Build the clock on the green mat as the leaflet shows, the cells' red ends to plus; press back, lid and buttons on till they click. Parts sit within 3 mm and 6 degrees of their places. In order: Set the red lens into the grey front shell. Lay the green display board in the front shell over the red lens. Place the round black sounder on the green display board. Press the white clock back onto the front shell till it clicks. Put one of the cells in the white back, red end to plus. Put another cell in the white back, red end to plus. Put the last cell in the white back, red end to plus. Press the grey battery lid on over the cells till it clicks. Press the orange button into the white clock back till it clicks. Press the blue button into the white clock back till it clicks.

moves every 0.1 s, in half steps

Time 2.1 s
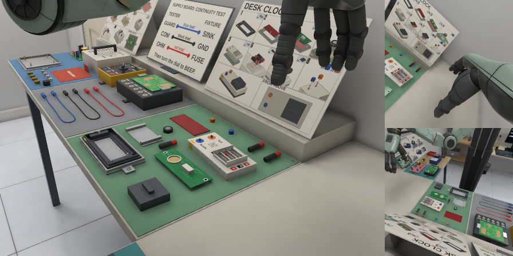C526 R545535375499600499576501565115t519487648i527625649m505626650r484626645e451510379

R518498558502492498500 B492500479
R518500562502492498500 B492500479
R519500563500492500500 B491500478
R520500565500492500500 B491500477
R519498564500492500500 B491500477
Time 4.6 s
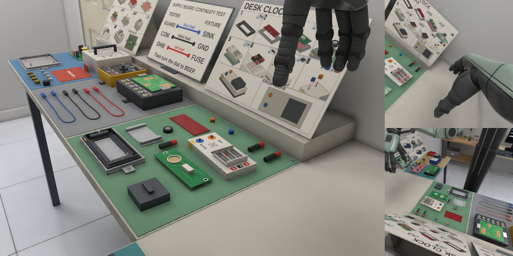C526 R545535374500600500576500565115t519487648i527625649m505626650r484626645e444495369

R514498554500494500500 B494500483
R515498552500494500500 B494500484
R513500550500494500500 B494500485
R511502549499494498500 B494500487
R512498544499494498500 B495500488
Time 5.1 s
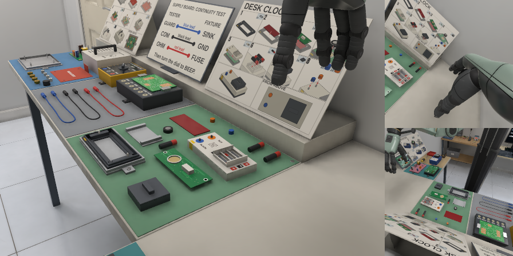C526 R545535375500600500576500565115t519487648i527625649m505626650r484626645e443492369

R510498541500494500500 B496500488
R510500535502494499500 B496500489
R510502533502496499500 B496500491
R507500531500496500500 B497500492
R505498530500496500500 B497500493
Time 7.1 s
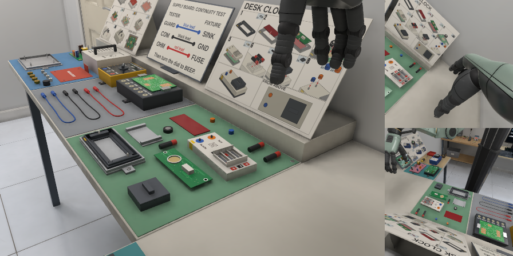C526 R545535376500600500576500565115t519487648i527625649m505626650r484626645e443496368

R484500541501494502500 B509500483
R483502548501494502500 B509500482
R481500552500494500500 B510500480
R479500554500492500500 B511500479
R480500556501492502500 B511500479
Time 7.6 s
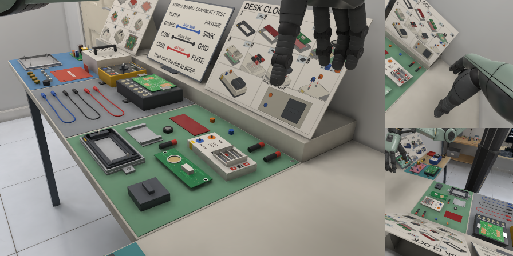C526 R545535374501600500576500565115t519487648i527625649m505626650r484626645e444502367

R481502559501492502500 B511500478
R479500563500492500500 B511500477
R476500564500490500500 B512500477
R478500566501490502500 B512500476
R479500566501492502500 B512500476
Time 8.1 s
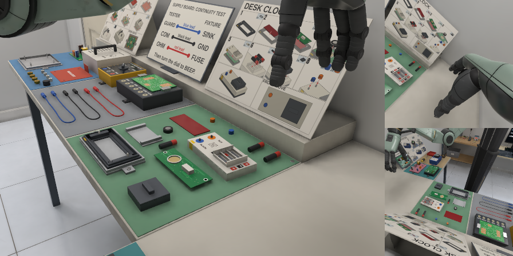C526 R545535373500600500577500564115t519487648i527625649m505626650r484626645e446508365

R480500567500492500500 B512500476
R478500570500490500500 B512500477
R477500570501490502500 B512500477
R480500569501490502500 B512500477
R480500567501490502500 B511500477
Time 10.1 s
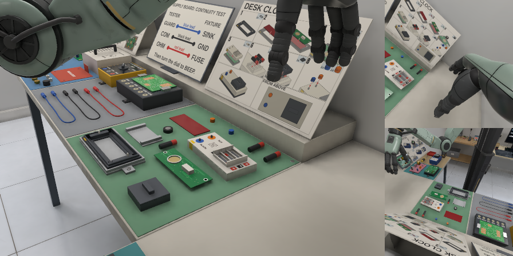C526 R544535379500600500575500566115t519487648i527625649m505626650r484626645e451520363

R501500508
R500500506500498500500
R500500503
hold
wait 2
E509500
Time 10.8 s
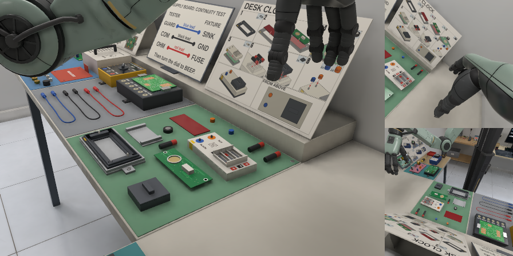C526 R545535381500600500574500567115t519487648i527625649m505626650r484626645e451520363

E531499
E561497
E592496
E619495
E639494
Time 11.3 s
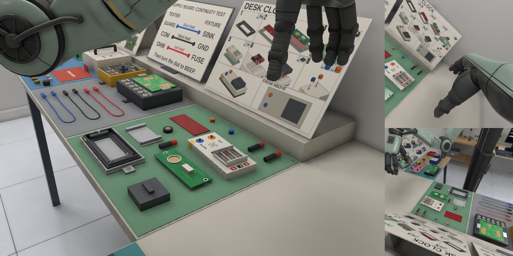C526 R545535381500600500574500567115t519487648i527625649m505626650r484626645e451520363

E650494
E652494
E643494
E626495
E600496
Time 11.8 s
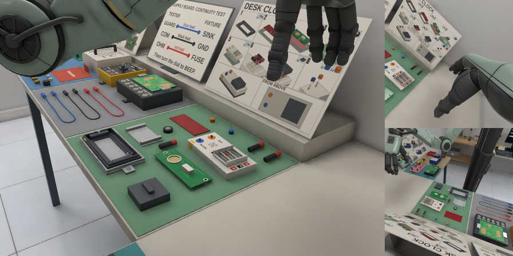C526 R545535381500600500574500567115t519487648i527625649m505626650r484626645e451520363

E568497
hold
hold
hold
hold
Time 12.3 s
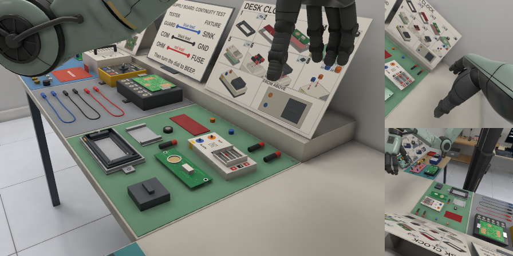C526 R545535381500600500574500567115t519487648i527625649m505626650r484626645e451520363

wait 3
R500502500
R500512500e500512500
R500526500e500528500
R500538500e500538500
R500548500e497542501
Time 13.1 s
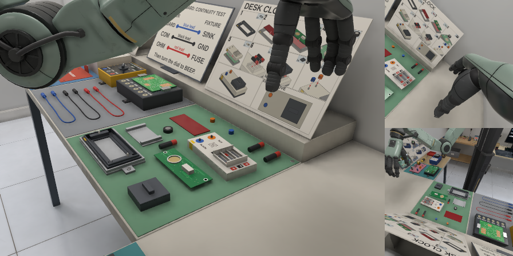C526 R545540381500600500574500567115t519487648i527625649m505626650r484626645e451525363

R500550500e496544500
R500544500e498542499
R500538500e500540500
R500538500e500540500
R500540500e500540500
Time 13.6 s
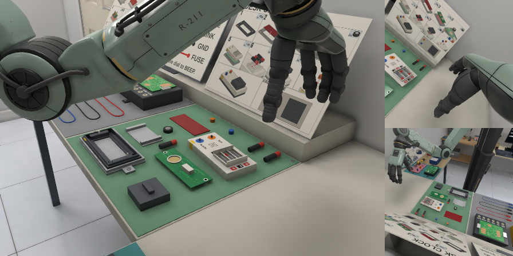C526 R545553381500600500574500567115t519487648i527625649m505626650r484626645e450537363

R500540500e500540500
R500538500e500540500
R498538499e500540500
R498538499e500540500
R500534500e503538499
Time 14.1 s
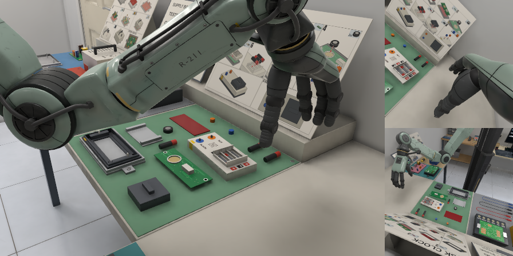C526 R544564381500600500574500567115t519487648i527625649m505626650r484626645e450549363

R500524500e504532500
R500510500e504516500
hold
hold
hold
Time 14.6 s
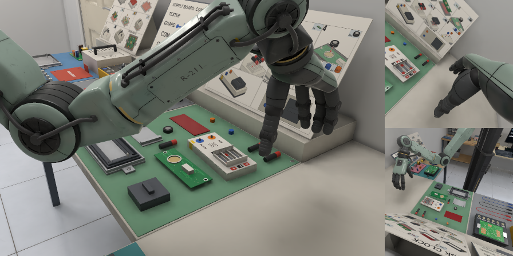C526 R544567381500600500574500567115t519487648i527625649m505626650r484626645e451553363

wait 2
Rr500499500
Ri501500500m501500500r500479501
Ri503500500m502500500r500444487
Rm503500500r502428452
Rr503451440
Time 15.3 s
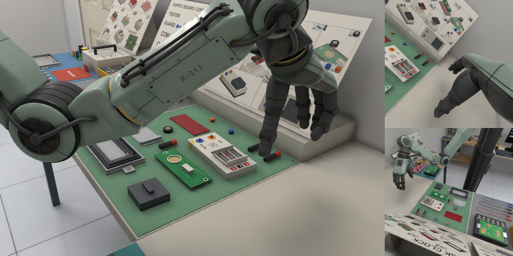C526 R545567381500600500574500567115t519487648i530625649m507626650r484566628e451553363

Rr502482456
hold
Rr500499493
Rt500501501i500496501m500499500r500500495
R498498503t500505501i500493501m500495500
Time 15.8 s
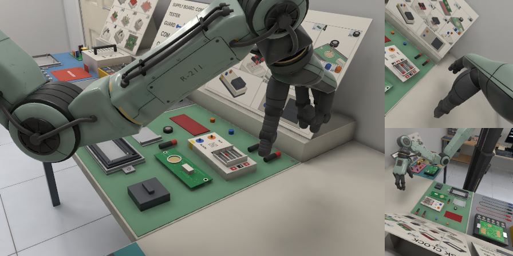C526 R545567381500600500574500567115t519487647i530624649m508626650r486548581e451553363

R495498511t500508501i500490500m500492500
R487496525t500510501i501490500m500490500
R479494541t500510501i501490500m500490500
R471496559500502500500i500490500m500489500
R465496572t500504499i500490500m500489500
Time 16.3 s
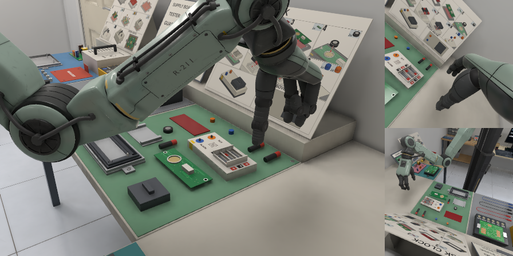C526 R540566390500600500575500567088t520502651i531607650m508611650r486548580e448555368

R462498580500502500500t500503498i500490500m500489500
R460500584499502502500t500506499i500490500m500489500
R459500585499502502500t500509500i500489500m500490500
R459502585t500510500i500495500m500490500
R458506584502502501500t500511500i500495500m500495500
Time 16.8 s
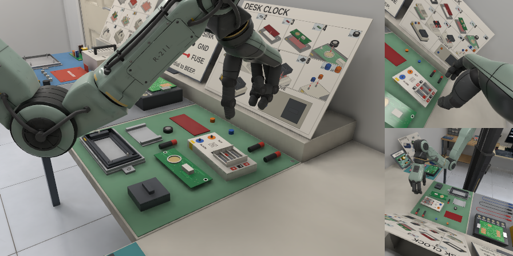C526 R529566413500600499576500565062t520511649i531591650m508593650r486548580e441560379

R458510584t500510500m500495500
R459520585500502500500t500499500i500499500m500499500
R459532585t500502499i500497499m500496499r500500499
R460542584500502500500t500502500i500499500m500499500r501500500
R459548583t500506500
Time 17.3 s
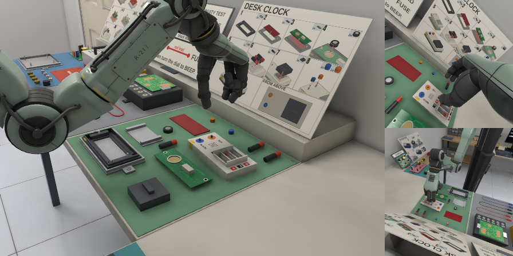C526 R517573437500600499578501563050t520519648i531588650m508588649r486548579e432565389

R458550584502502501500t500501500
R458552584t500505500i500498500m500498500r500500499
R459552585t500502500i500501500m500501500r499500500
R461550582501502498500i500501500m500501500
R464548574
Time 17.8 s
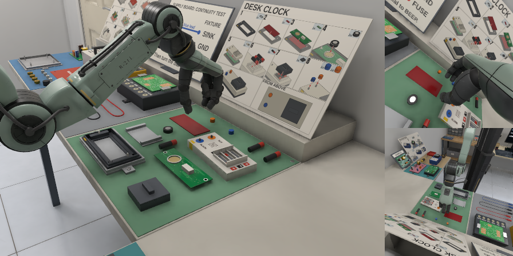C526 R506588461499600499579501562046t520523649i531588650m508589650r486548579e422568396

R467548564
R476540546502502501500
R485530528
R493518515
R498510503
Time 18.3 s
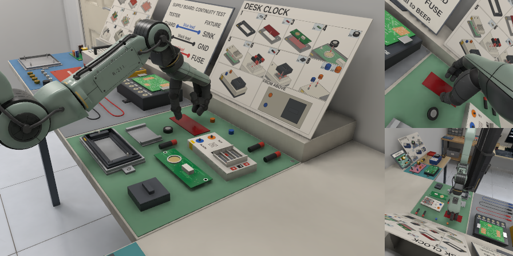C526 R500597472499600499579501561047t520523649i531589650m508589650r486548580e417569399

R500504500
hold
hold
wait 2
R500504500
R500510500
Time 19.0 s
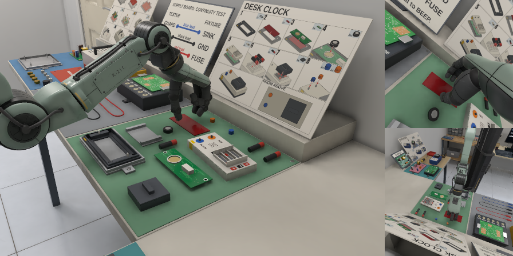C526 R500598473499600500579501561047t520523649i531589650m508589650r486548580e417569398

R501518498
R501522498
R500518500
R500512500
R500508500
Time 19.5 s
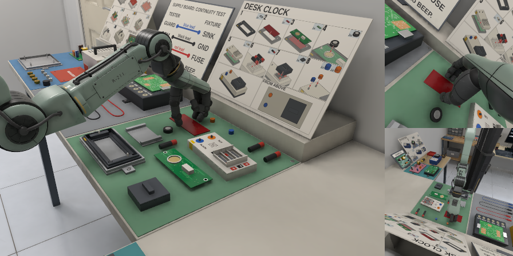C526 R500603473499600500579501561047t520523649i531589650m508589650r486548580e416569398

hold
hold
Rt500502500i500498500m500498500
Rt500505500i500495500m500495500
Ri500495500
Rt499505500i500495500m500495500
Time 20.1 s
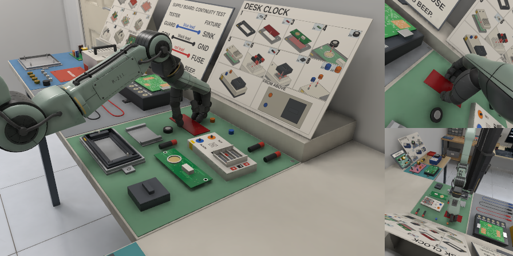C526 R500603473499600500579501561040t520527649i531585650m508585650r486548580e416569398

Rt500502500i500498500m500499500
Rt500506499i500496499m500497499r500501497
Rm500497499r500500496
Rt500506499i499496499m500496499
Rr500500497
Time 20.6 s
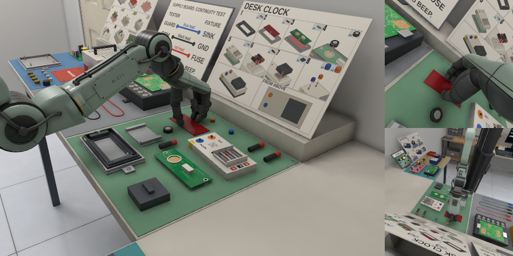C526 R500603473499600500579501561035t519529649i531582650m508584650r486548576e416569398

Rr500500497
Rr500501497
Rr500501497
R498500499
R498496499r500501497
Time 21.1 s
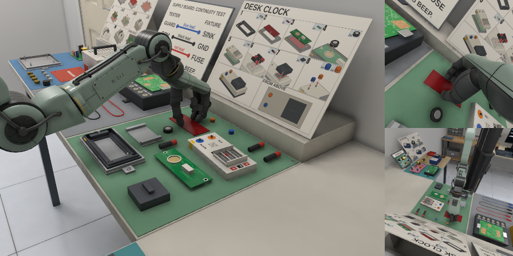C526 R500603472499600500579501561035t519529649i530582650m508584650r486550571e416569397

R500488500
R500482500
R500482500
R502484501
R502490501
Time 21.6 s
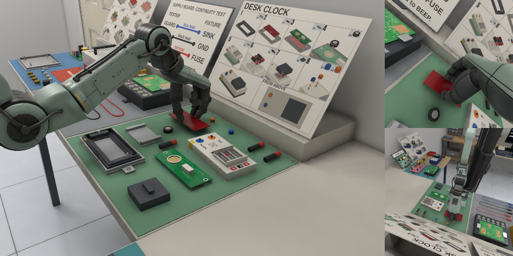C526 R500599473499600500579501561035t519529649i530582650m508584650r486550569e417569398

R500496500
hold
hold
R496496495
R489492491
R477488481
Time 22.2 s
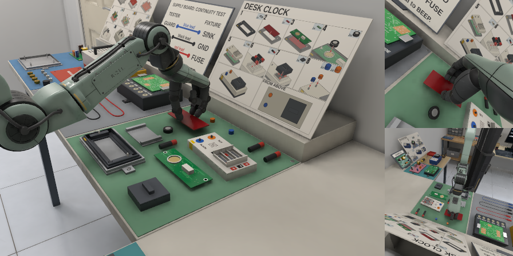C526 R499598472499600500579501561035t519529649i530582650m508584650r486550569e416569398

R459486470
R443488458
R431490448
R425494442500500500500
R423498441
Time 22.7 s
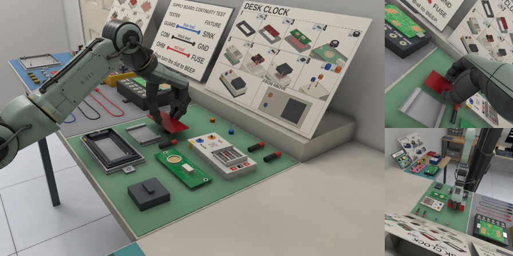C526 R483595459500600500579500561035t519529649i530582650m508584650r486550569e403576387

R422500443499502502500
R422502443
R423502441
R425502442
R431502448
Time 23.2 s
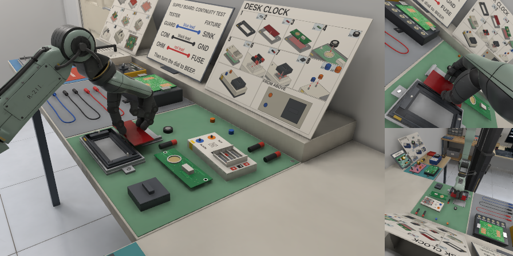C526 R462595443500600500580500560035t519529649i530582650m508584650r486550569e384579371

R441504454
R455506466
R470506479
R486506489
hold
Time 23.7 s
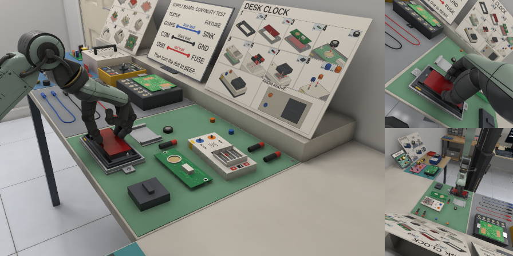C526 R451596435500600500580500560035t519529649i530582650m508584650r486550569e374578361

R500502500
hold
hold
hold
hold
R498502499505500496500
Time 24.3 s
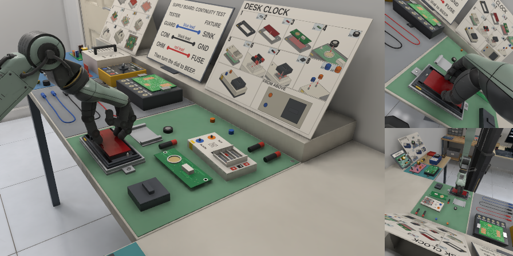C526 R451596435500600500580500560035t519529649i530582650m508584650r486550569e374578361

R498504496508500491500
R496506495506500490500
R497508498505500491500
R498510499
R501510498
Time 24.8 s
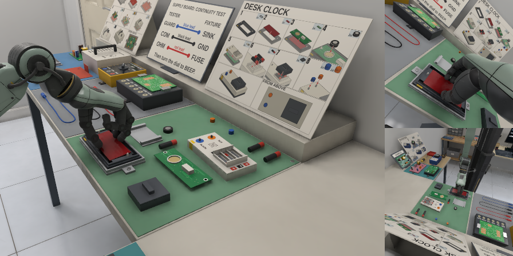C526 R451599434506600505580492560035t519529649i530582650m508584650r486550569e368577356

R502506501
R500504500
hold
hold
hold
Rt501505499i500499500m500497499r500500501
